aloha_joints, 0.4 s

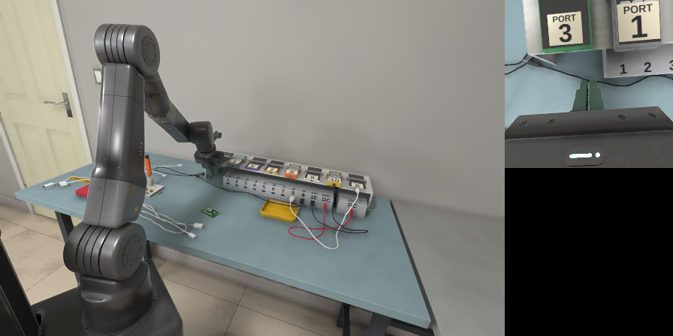R joints -44 30 96 -8 29 17, 497 316 69, 35 25 -90, 56 -83 -1, 3. Torso joints 339. Base. Camera 44 -508 505, 57 72 -40, 80 -60 5
[-0.775, 0.524, 1.681, -0.147, 0.502, 0.292, 0.03, 0.339, 0.000, 0.000, 0.000]

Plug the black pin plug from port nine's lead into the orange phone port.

[-0.772, 0.564, 1.674, -0.173, 0.465, 0.317, 0.06, 0.339, 0.000, 0.000, 0.000]
